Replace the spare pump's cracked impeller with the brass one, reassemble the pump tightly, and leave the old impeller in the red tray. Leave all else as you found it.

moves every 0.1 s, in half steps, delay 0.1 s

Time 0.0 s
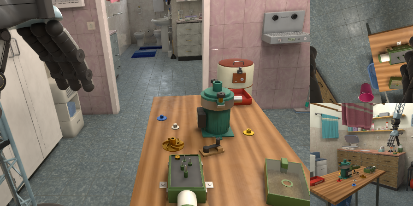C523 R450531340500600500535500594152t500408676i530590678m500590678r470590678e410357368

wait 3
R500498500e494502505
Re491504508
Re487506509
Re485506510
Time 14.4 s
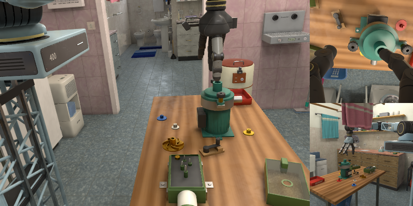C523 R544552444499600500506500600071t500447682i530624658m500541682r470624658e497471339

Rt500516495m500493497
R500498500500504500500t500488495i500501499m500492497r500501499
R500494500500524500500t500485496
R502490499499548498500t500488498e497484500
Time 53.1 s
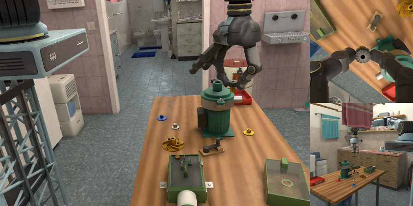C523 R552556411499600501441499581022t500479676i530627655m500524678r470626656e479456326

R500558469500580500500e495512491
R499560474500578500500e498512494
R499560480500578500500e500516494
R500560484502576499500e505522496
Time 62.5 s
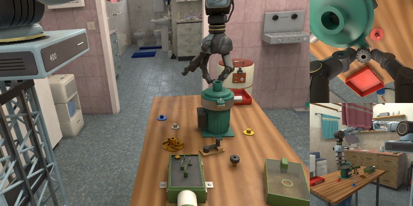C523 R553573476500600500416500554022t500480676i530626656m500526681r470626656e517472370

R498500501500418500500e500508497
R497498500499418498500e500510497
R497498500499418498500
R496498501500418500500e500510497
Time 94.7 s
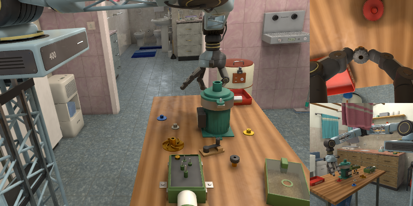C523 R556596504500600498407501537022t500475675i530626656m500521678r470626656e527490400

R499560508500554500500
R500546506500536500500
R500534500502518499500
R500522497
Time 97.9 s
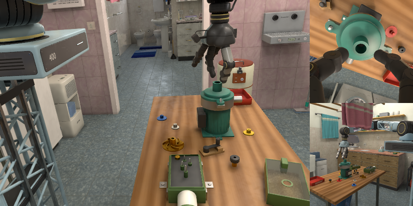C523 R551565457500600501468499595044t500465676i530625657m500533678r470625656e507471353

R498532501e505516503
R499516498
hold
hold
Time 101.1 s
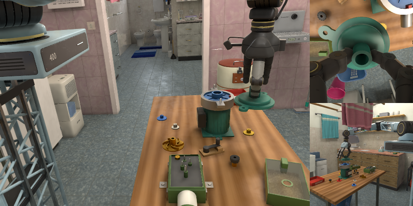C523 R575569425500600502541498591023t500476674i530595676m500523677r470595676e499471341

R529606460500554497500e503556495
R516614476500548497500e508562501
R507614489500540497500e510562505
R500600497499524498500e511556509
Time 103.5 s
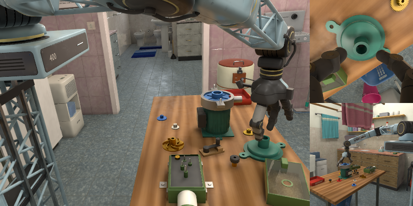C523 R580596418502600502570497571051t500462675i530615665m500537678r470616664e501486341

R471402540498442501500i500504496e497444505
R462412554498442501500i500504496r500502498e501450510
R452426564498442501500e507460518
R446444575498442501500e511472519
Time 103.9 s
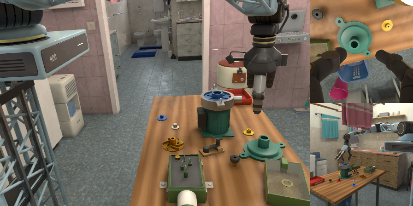C523 R573573428501600502529498596050t500462676i530621661m500536678r470624658e500472342

R441460585498442501500e518480527
R438474587498442501500e523488533
R436490589498442501500e526494536
R441516582498444501500e531508542
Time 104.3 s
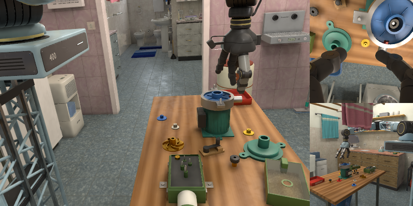C523 R561565443501600501491499600050t500462676i530621660m500536678r470624657e503469346

R451538569498448501500e531524539
R470548542500468503500e521532521
R489548515501488502500e512528511
R499542498e505526503
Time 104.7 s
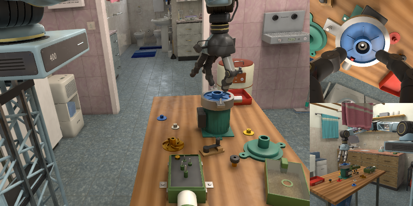C523 R551572457500600499457501590050t500462676i530621660m500536678r470624657e508473354

R502530499e503518500
R500516500e500510497
R499506498
hold
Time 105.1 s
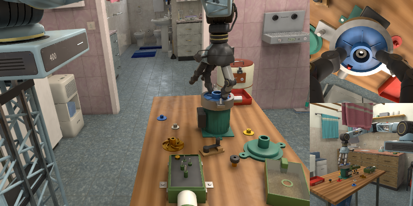C523 R551579457500600500456500590050t500462676i530621660m500536678r470624657e509477355

hold
R501498502t500501500i500504497m500499500
R504498502t500505500m500495500
Rt500508500m500492500
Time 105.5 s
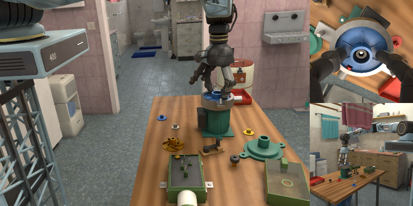C523 R551578457500600500456500590050t500462676i530623659m500535678r470624657e509476354

Rt500511500m500489500
Rt500510498i500498501m500485496r500498502
Rt500523492i500494505m500465485r500496504
Rt500536482i500493506m500446468r500493506
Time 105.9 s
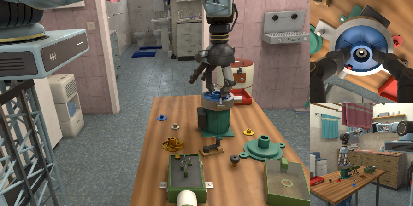C523 R551578457500600500456500590035t500470676i530623658m500528678r470624657e509476355

R500498500t500540479i500492506m500443463r500492506
R500486500t500541479i500492506m500442463r500492506
R500472500t500539480i500492506r500492506
R500454500t500535484i500492505m500446469r500492505e493476495
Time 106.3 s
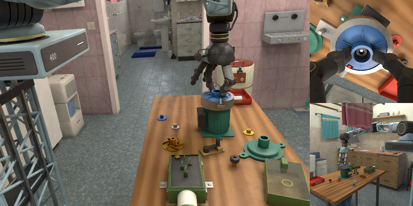C523 R552577457500600500456500590031t500472674i530614665m500527677r470615664e509476355

R499444498t500530487i500492505m500452475r500492505e492476494
R499460498t500528489i500492505m500455478r500492505e495480497
R500486500t500532486i500492505m500450473r500492505
Rt500535484i500492505m500445468r500492505
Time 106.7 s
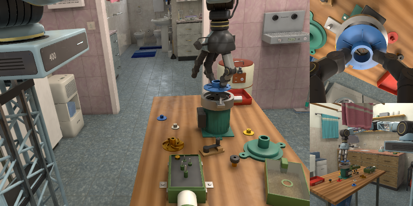C523 R551568457500600500456500590032t500472674i530603672m500527677r470604671e508470354

Rt500539481i500494503m500441462r500491504
R501494502500506500500r500493503
R518466511500526500500r500495502
R538444523500548500500i500498501e511472528
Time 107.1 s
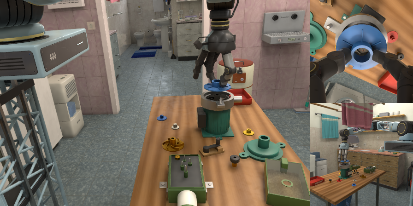C523 R552567458500600500460500592031t500472674i530597675m500527677r470596676e508470354

R565464539500562500500e526490549
R584510549501566502500e540514568
R590546552501568502500e544532573
R581566549502568499500e540546568
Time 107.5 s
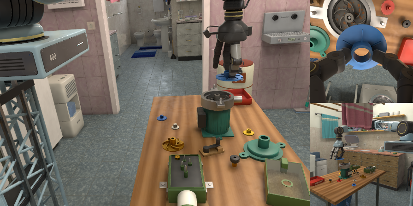C523 R569565468499600501511499599031t500472674i530596676m500527677r470595676e516470368

R571580542500568497500e535550565
R561590537500568497500e528554557
R551598532502568496500e526558554
R542604525502568496500e520558548
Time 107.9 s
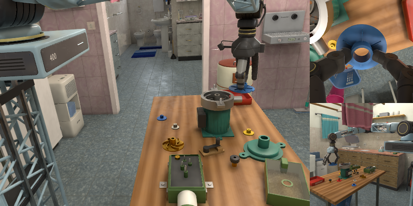C523 R583583476500600501559499581031t500472674i530596676m500527677r470595676e522482382

R533610517502566496500e514562538
R523610515502564496500
R512596508500552497500e505554525
R503574503500536497500e503544516
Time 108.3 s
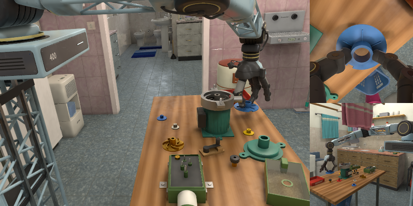C523 R588603480501600502587498550031t500472674i530596676m500527677r470595676e525492389

R499550498500518497500e498532501
R499528498e499520498
R500512500502500499500t500537482i500499500m500443465e500508500
Rt500532486i500497501m500449472r500495502
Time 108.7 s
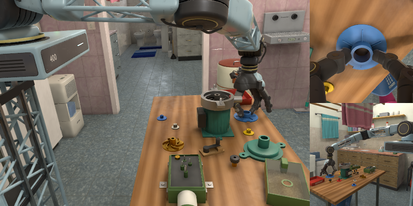C523 R588612480502600502592497539031t500472674i530595676m500527677r470595676e525499391

R500502500t500527489i500495502m500456478r500493503
Rt500522492i500494502m500463483r500492503
Rt500515496i500497501m500474491r500498501
Rt500505499i500501499m500490498r500502499
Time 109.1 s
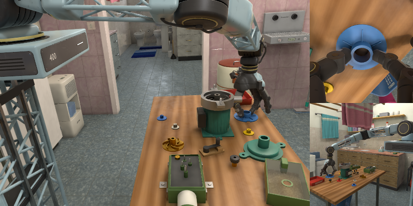C523 R588612480502600502592497539033t500471675i530590678m500527677r470588679e525499391

Rt500500499i500504499m500499500r500505498
Rt500500499m500500499
Rt500500499m500500499
Rt500499500
Rt500497500i500502499m500502500r500502499
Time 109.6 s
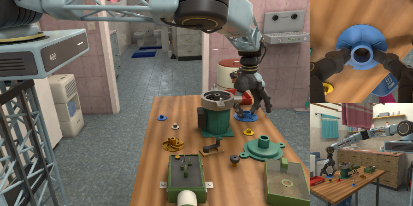C523 R588613480502600502592497539037t500469674i530594677m500530677r470592677e525499391

Rt500496500m500504500r500502499
R500494500t500496500
R500462500500494500500i500508496r500508496
R499428498500486500500t500498501i500516491r500516492e498454486
R492402494498470501500i500521487r500522488e495446475
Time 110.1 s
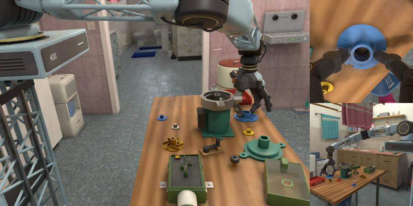C523 R588610480502600502591497540044t500466674i530597676m500533677r470595676e525497391

R481392487498456501500t500498501i500520486r500519488e492440470
R467392480498448501500t500499501i500514489m500501501r500515489e486434459
R452398472498446501500i500509493r500510492e480434449
R438410461498446504500i500505496e472440437
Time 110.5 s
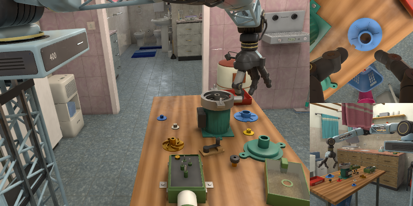C523 R583585477502600502572497569047t500464676i530621660m500534678r470620661e522480380

R426424453498444504500r500503497e467446431
R413446448498444504500e462458425
R408462445498446501500i500501499e459466425
R404490443498448501500r500504496e459482427
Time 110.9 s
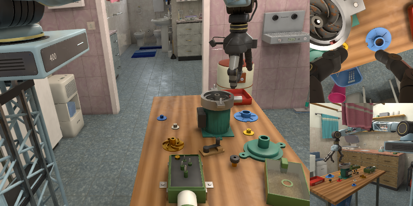C523 R569571468501600501543498590048t500464676i530623658m500535678r470622659e516472368

R410516448497450503500r500505496e464498436
R442538466498466504500e482516463
R475550487498482504500e499526490
R496548498r500501499e507528502
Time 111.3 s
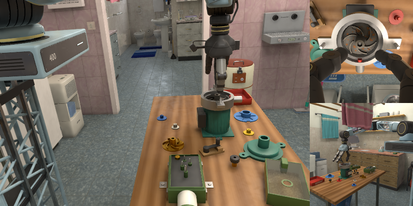C523 R551574457501600500509500600048t500464676i530623658m500535678r470624657e509472355

R500536500
R499518498
hold
R500502500t500499500
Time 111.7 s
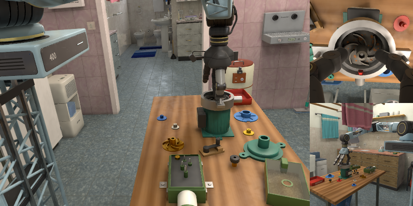C523 R551581457500600500507500600047t500464676i530623658m500535678r470625657e510475356

hold
Rt500501500m500498500
Rt500504500m500495500
Rm500495500
Rt500504500m500495500
Rt500504500m500495500
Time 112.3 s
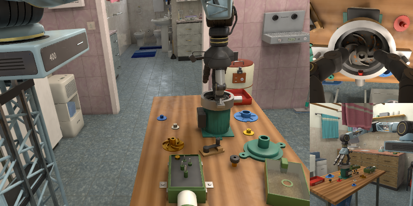C523 R551581457500600500507500600041t500467676i530623658m500531678r470625657e510475356

Rt500504500m500495500
Rt500504500m500495500
Rt500504501m500495500
Rt500504501m500495500
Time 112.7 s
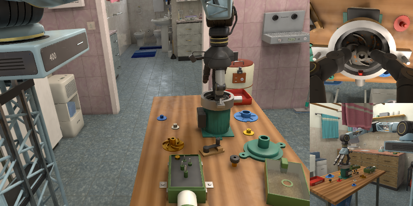C523 R551581457500600500507500600030t500472675i530623658m500525678r470625657e510475356

Rt500504500m500499500
Rt500506500
Rt500506500
Rt500505500
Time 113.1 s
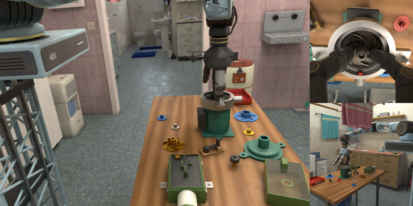C523 R551581457500600500507500600024t500477676i530623658m500524679r470625657e510475356

Rt500505500
Rt500503500
Rt500512495i500499500m500480493r500497502
R500498500t500520490i500495504m500466485r500493506
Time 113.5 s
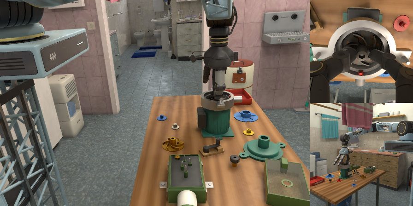C523 R551581457500600500507500600021t500480676i530623658m500525679r470625657e510475356

R500494500t500524488i500492507m500462481r500493506
R500488500t500527486i500493506m500461479r500492506
Rt500530483i500494504m500457473r500492506
Rt500534480i500495504m500452468r500492506
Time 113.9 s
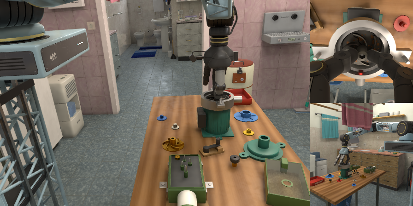C523 R551580457500600500507500600012t500483675i530614666m500518677r470616664e510474356

R498492501t500537477i500497502m500448463r500492505
Rt500537477m500447462r500492505
R500492500502496499500t500538476m500445461r500492505
R500492500502482499500i500498501r500492505
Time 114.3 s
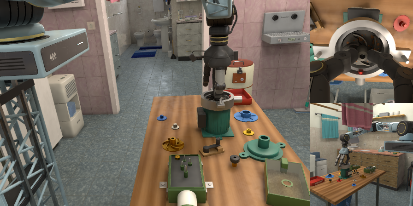C523 R551580457500600500507500600012t500483675i530608670m500518677r470606670e510474356

R500492500500470500500e500504500
R498492501500476500500i500497502e500502500
R498492501500496500500i500496502e499498498
R498492501500532500500e501494504
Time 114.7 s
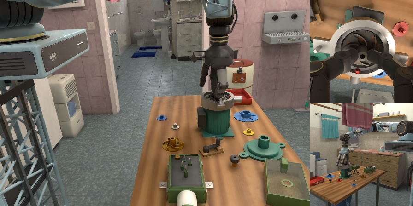C523 R551579457500600500493500600011t500483675i530605672m500518677r470600675e509474355

R500494503500560500500e501492504
R500494500500548500500i500497501
R500494500500516500500t500538477i500496502
R501494502500474500500e500500500
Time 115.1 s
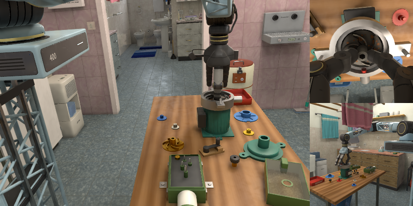C523 R551579457500600500522500598011t500483675i530601673m500518677r470600675e509473355

R500494503500442500500i500496502e501504502
R498494501500450500500
hold
R498494501500520500500e501496504
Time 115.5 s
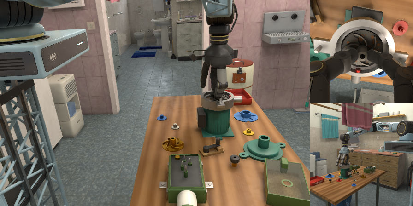C523 R551579457500600500493500600011t500483675i530597676m500518677r470599675e509474355

R498494501500556500500i500498501e501494504
R498494501500552500500
R500494500500524500500
R501494502500494500500
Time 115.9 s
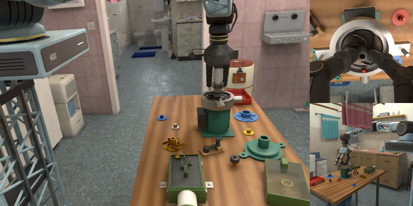C523 R551579457500600500523500597011t500483675i530596676m500518677r470599675e509473355

R501494502500472500500e500500500
R500494503500472500500
R498494501500484500500
hold
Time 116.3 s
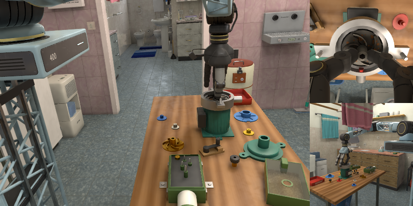C523 R551579457500600500508500600011t500483675i530596676m500518677r470599675e509473356

hold
R500482500500500500500e497496497
R500468500e495490494
R500452500
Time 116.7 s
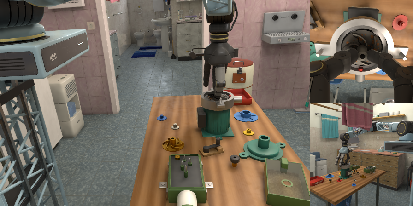C523 R551577457500600500507500600011t500483675i530596676m500518677r470599675e509473355

R498440501
R499458498
R499488498
hold
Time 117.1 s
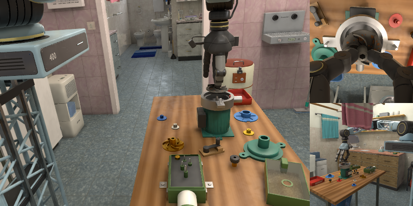C523 R551568457500600500507500600011t500483675i530596676m500518677r470599675e508467355

hold
R512468526e510496518
R526444554e521486540
R539456582e537488571
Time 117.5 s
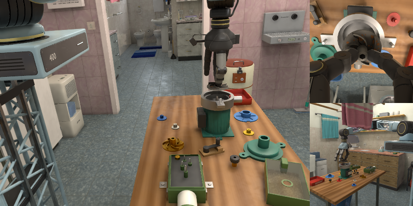C523 R554563462500600500507500600011t500483675i530595676m500518677r470599675e510466359

R546484597500498500500e547506589
R550508605e549522597
R550520605502500499500e546532600
R547528604e541536600
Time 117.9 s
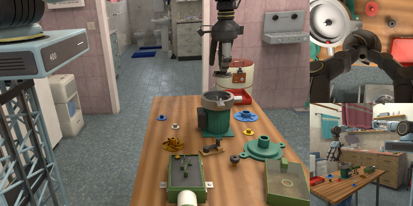C523 R563563481499600500507500600011t500483675i530595676m500518677r470599675e518468374

R548534602503498497500e534534598
R546542600e530542603
R545548596e525544603
R544554594e519550602
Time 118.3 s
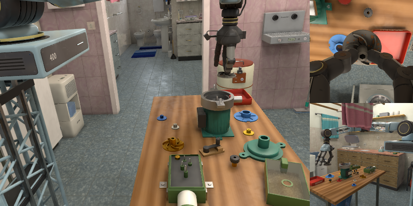C523 R574573506499600501506499600011t500483675i530595676m500518677r470599675e527479403

R544558591503498497500e512552597
R540568584e508556598
R537576574
R527580556
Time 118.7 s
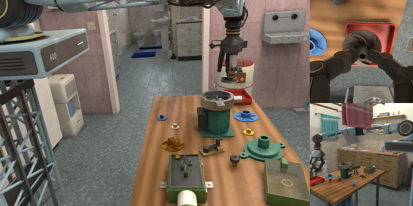C523 R582587524499600502505498600011t500483675i530595676m500518677r470599675e528491425

R517572535e495552546
R509544513
hold
hold
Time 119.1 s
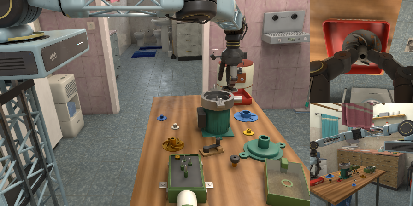C523 R585598529499600502505498600011t500483675i530595676m500518677r470599675e528498432

Rm500445459
hold
hold
R515510493502496499500
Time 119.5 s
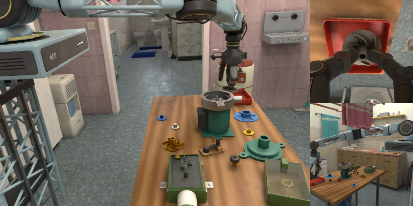C523 R585598529500600502505498600011t500483675i530595676m500518677r470599675e528498432

R528524487502494499500
R524542488
R507550496
R498542501
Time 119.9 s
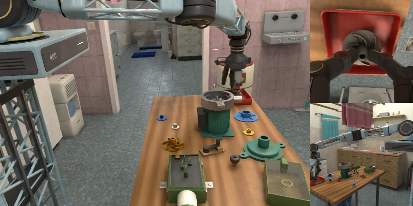C523 R589606527500600503502497600011t500483675i530595676m500518677r470599675e527503433

R498526501e497522503
R499510498
R499500498500500500500
R500500500
